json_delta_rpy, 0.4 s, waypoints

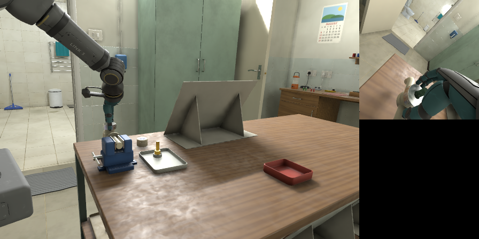R 457 92 118, 0 0 -100, 44 90 0, 53, tips 13 6 105, 20 72 105, 5 72 105. Base. Camera 92 -649 350, 66 71 -25, 74 -68 4

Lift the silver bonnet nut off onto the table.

{"arm": {"position": {"x": -1.4, "y": -1.4, "z": 0.1}, "rotation": {"roll": -0.1, "pitch": -0.1, "yaw": -40.2}, "grip": 0.67, "index": {"index_x": 0.0, "index_y": 0.2, "index_z": 0.0}, "middle": {"middle_x": 0.0, "middle_y": -0.1, "middle_z": -0.2}}}
